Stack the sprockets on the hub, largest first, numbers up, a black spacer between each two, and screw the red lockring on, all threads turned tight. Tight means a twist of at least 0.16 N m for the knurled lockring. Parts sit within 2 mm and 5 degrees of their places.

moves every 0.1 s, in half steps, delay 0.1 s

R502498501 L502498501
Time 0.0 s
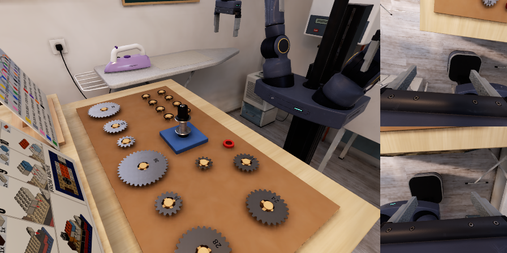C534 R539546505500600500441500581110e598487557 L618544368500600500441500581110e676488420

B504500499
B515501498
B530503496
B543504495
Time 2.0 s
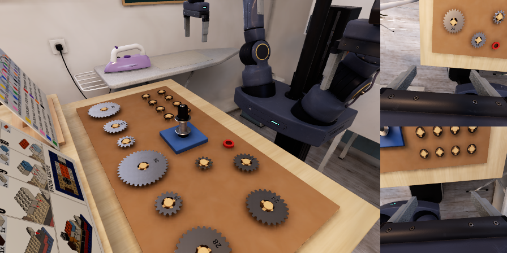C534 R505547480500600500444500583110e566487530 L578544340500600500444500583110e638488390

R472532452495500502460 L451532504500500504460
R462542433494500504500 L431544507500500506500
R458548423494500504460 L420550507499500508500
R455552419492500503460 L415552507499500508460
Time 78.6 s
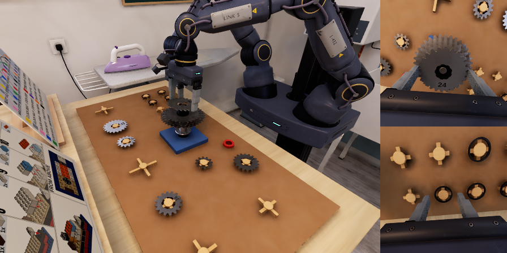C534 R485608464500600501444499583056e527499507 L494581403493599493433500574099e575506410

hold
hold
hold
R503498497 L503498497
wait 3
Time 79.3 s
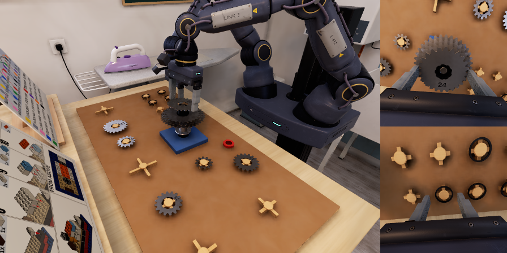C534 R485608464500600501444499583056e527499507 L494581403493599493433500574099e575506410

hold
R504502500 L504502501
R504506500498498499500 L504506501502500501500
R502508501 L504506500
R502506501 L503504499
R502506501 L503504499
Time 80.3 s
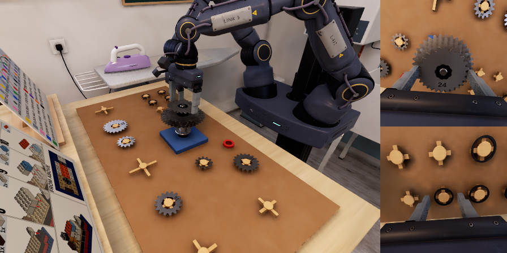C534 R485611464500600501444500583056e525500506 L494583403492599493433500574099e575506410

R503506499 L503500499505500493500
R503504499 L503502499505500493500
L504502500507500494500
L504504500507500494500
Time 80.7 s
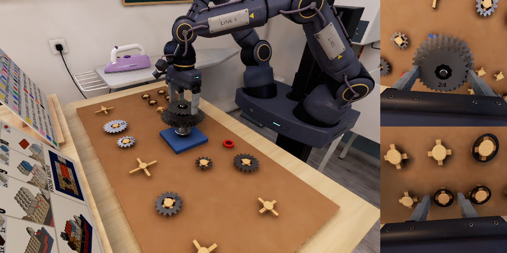C534 R485613464500600501444500583056e524501506 L494584403496600496433500574099e573508409

L503506499507500494500
L503508499
L502506501
L504506501
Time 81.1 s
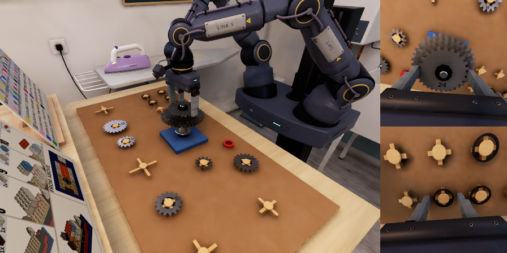C534 R485613464500600501444500583056e524501506 L494585403500600501433500574099e570511407

L503506499
L503506499
L503506499
L504506500
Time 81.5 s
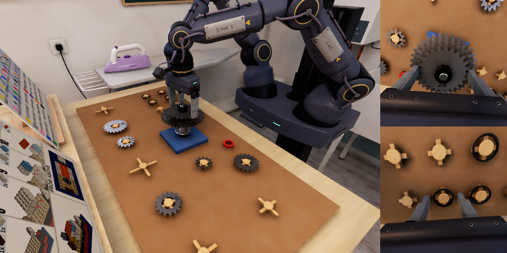C534 R485613464500600501444500583056e524501506 L494587403500600501433500574099e570511407

L504506500
L503504499
hold
hold
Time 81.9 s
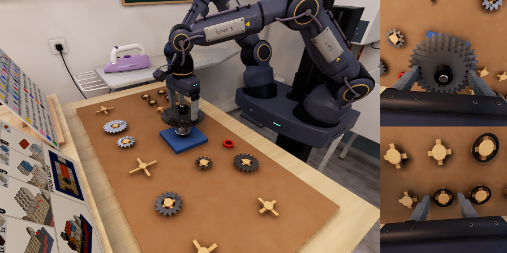C534 R485613464500600501444500583056e524501506 L494589403500600501433500574099e570511407

R503498499499500502460 L503498499500500500510
R503498499499500502460
R502498501500500500460
hold
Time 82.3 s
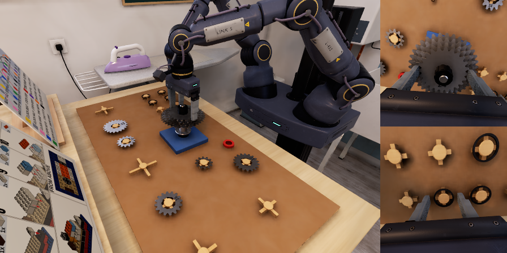C534 R485613464499600500444500583050e524500506 L494589403501600501433500574099e570512407

R503498499500500500460
R503498499500500500490
R503496499500500500490 L504496501
R503484499500500500490 L504484501
R503468493 L503468499
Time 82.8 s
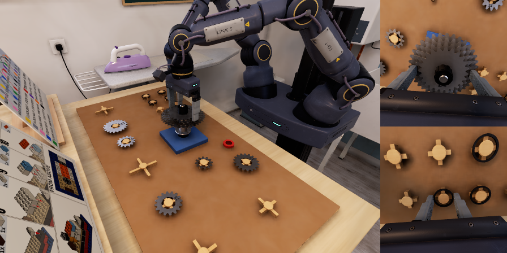C534 R485613464500600500444500583041e524500506 L494589403500600501433500574109e570511407

R507456473 L508446497
R510450448500496500500 L516434491500500500482
R512446427500494500500 L538448474500502500500
R513446415500494500500 L558474458500504500500
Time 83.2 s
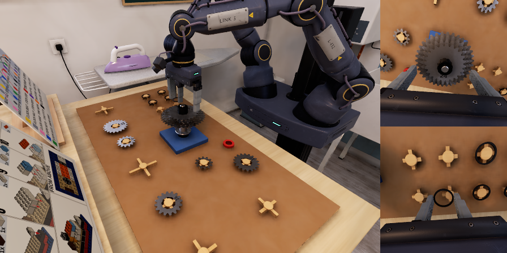C534 R486604458500600500443500582041e527498505 L495578402500600501433500574109e573508407

R515446405500494500500e491506462 L575498446500506500500
R515448409500494500500e490508461 L583518443500506500500
R514446411500494500500 L582536445498506499500
R513444408500494500500 L579548448498506499500
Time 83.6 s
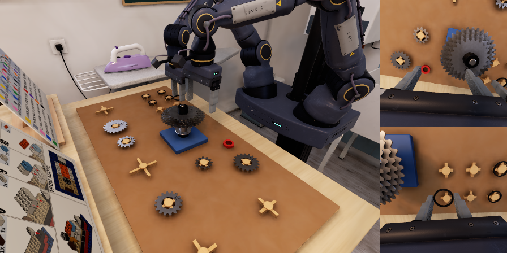C534 R488593439500600500439500579041e527499498 L510577392500600501436500577091e586499401

R513450408499494502500 L571556451500506500500
R515452409499492502500 L569562452500506500500
R514454411500494500500 L569568452498506499500
R513464419500496500500 L565568455498506499500
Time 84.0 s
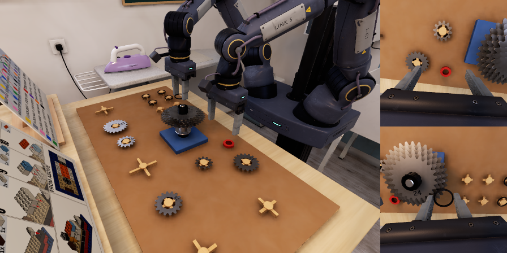C534 R491581418500600500435500576041e526501485 L526590381500600500440500580091e595495394

R510488437 L562564458500506500500e508504480
R506508457500496500500 L558558463500504500500
R504518480 L543542474
R502520494 L528526483500502500500
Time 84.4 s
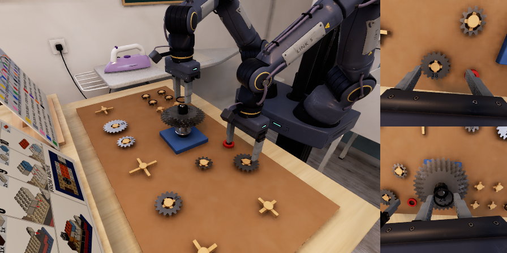C534 R494578404500600501433499574041e525505474 L540605371500600500443500582091e597496389

R502512501497500501500
L504502500
L501498503
hold
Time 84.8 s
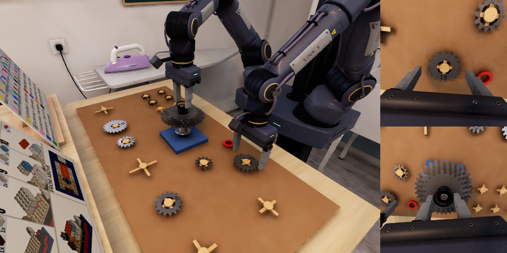C534 R494581403500600500432500574041e525506473 L543608369500600500444500583091e598496388

hold
hold
R501500503 L499498502
L499498504
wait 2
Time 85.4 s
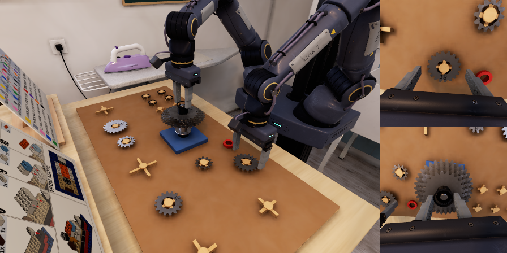C534 R494581403500600500432500574041e525506473 L543608369500600500444500583091e598496388

L502500501
hold
R501500503
R501504503
R501506503
R501506503
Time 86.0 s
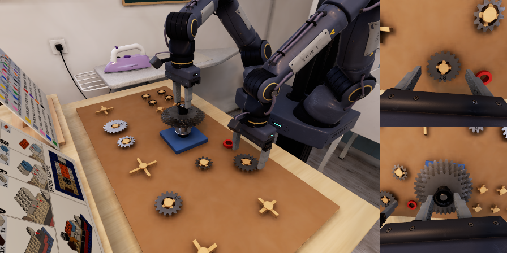C534 R494581403500600500432500574041e525506474 L543608369500600500444500583091e598496388

R501506503
R504506501
R504506501
R502508501
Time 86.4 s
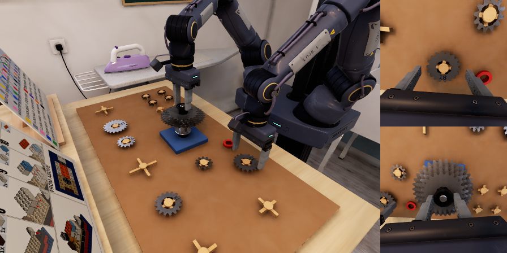C534 R494583403500600500432500574041e524506473 L543608369500600500444500583091e598496388

R501510503
R501510503
R502508501
R502508501
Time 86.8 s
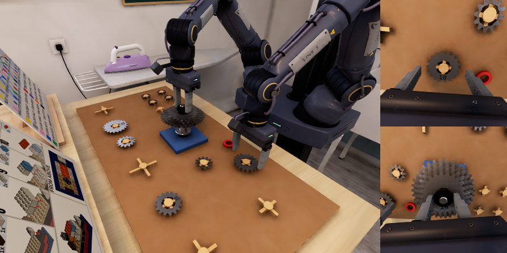C534 R494585403500600500432500574041e524507473 L543608369500600500444500583091e598496388

R502508501
R501508503
R501506503
hold
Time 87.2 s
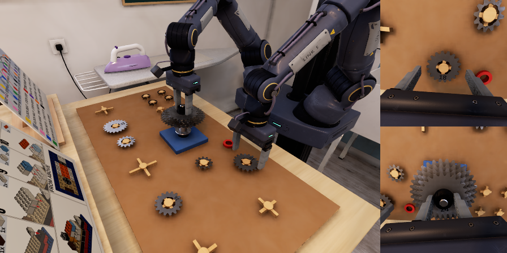C534 R494588403500600500432500574041e524507473 L543608369500600500444500583091e598496388

hold
R502498501502500501510
hold
hold
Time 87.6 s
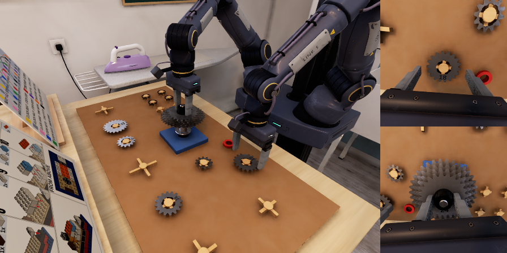C534 R494588403499600501432499574041e524508472 L543608369500600500444500583091e598496388

hold
hold
hold
R501496503
R501486503
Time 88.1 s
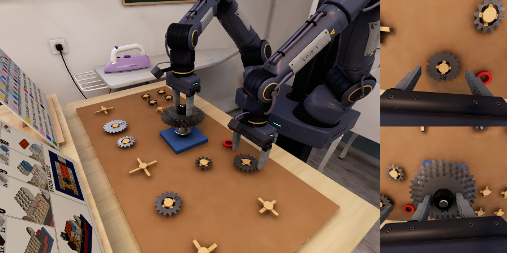C534 R494588403499600501432499574051e524508472 L543608369500600500444500583091e598496388

R502472501
R497452501
R490438504500500500540
R466450510497502501540
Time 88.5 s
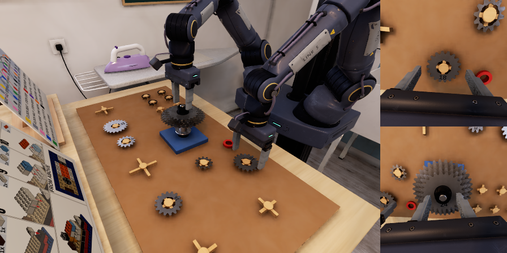C534 R493580403499600500432499574051e525506473 L543608369500600500444500583091e598496388

R442474516496504505540
R423502521495504507540
R415522524495504507538
R412536525494506509500
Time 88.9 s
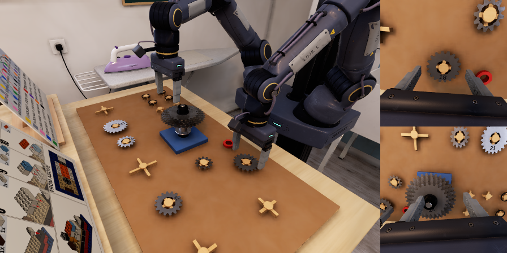C534 R479577406496600497434499575086e523507474 L543608369500600500444500583091e598496388

R416542522494508510500
R416548520493508512500
R418552521494506510500e463540507
R423552521494504510500e464544505
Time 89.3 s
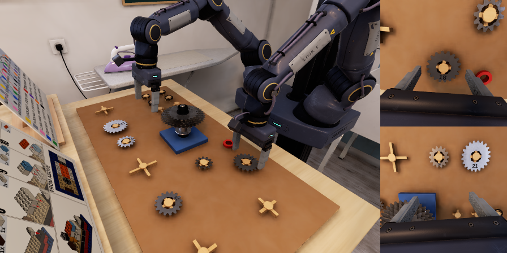C534 R460587411489599493438498579103e516514475 L543608369500600500444500583091e598496388

R423554521494506510500
R423552519494506509500
R423550519493506508500
R428548519493504508500
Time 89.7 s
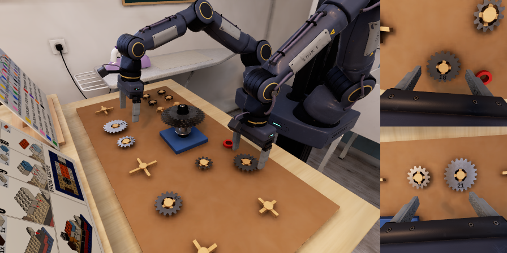C534 R442599415482598490442498581103e508524475 L543608369500600500444500583091e598496388

R437544518494504509500
R454532514497504507500
R471518508498502506500
R488506504
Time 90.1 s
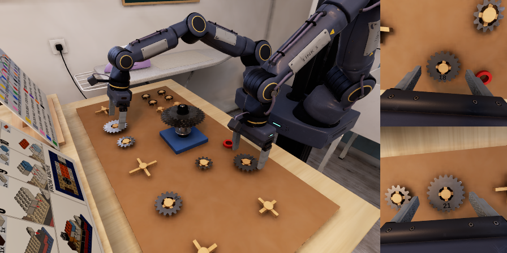C534 R429608418478597487444499583103e503535474 L543608369500600500444500583091e598496388

hold
hold
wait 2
R504498500
hold
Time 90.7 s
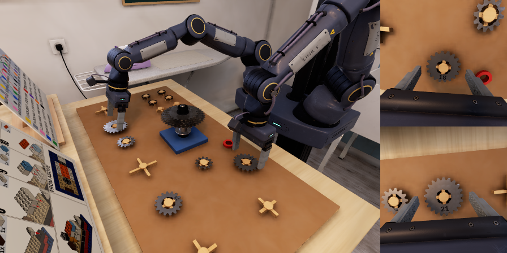C534 R428608418477596486444498583103e503537474 L543608369500600500444500583091e598496388

hold
hold
R502508501498500499500
R501520503496500500500
R501524503
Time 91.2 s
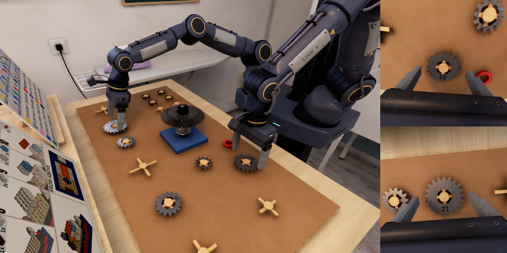C534 R428609418477596486444499583103e502537474 L543608369500600500444500583091e598496388

R501518503
hold
hold
R502498501
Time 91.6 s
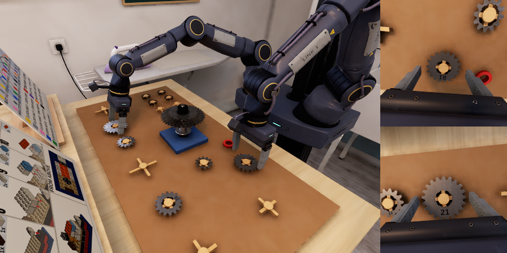C534 R428613418477596485444500583103e502538475 L543608369500600500444500583091e598496388

R502498501500500500460
R502498501500500500460
R504498501500498500460
R504498501500498500460
R502498501500500500490
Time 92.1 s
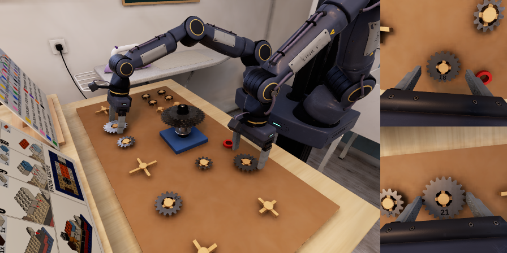C534 R428613418477596484444500583087e502538475 L543608369500600500444500583091e598496388

R502498501500502500490
R502490501500500500490
R504478501
R514464497
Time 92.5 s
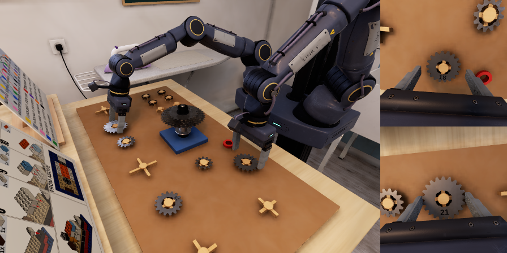C534 R428613418477596485444500583087e502538475 L543608369500600500444500583091e598496388

R535454493499498502500
R555446487499496504500
R574444482497496503500
R584444480497496501500
